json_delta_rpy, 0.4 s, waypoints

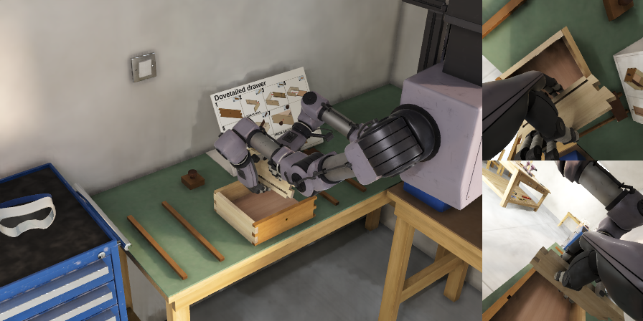R 542 -4 182, 1 32 -95, -12 94 32, 6, tips 15 36 124, 21 57 125, 5 56 125, -11 54 121, -29 53 110. L 616 5 167, -2 -95 -32, -2 -32 95, 76, tips 15 -2 125, 25 -92 125, 5 -93 125, -15 -92 121, -36 -86 110. Base. Camera -543 1155 1281, 62 -56 -55, -67 -74 1

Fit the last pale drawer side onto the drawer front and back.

{"right": {"position": {"x": 0.1, "y": -0.1, "z": -0.1}, "rotation": {"roll": -0.1, "pitch": 0.0, "yaw": -0.1}, "grip": 0.00, "thumb": {"thumb_x": 5.7, "thumb_y": 39.1, "thumb_z": -22.2}, "index": {"index_x": -2.0, "index_y": -23.0, "index_z": -11.0}, "middle": {"middle_x": 0.0, "middle_y": -11.9, "middle_z": -5.9}, "ring": {"ring_x": 0.0, "ring_y": -5.2, "ring_z": -2.2}, "little": {"little_x": -0.1, "little_y": -0.7, "little_z": -0.2}}, "left": {"position": {"x": 0.0, "y": 1.2, "z": 0.5}, "rotation": {"roll": 0.0, "pitch": 0.1, "yaw": 0.0}, "grip": 0.85, "thumb": {"thumb_x": -0.1, "thumb_y": 2.9, "thumb_z": 0.0}, "index": {"index_x": 0.1, "index_y": -4.4, "index_z": 0.0}, "middle": {"middle_x": 0.0, "middle_y": -4.3, "middle_z": 0.0}, "ring": {"ring_x": -0.1, "ring_y": -4.1, "ring_z": 0.0}, "little": {"little_x": -1.3, "little_y": -4.3, "little_z": -1.1}}}
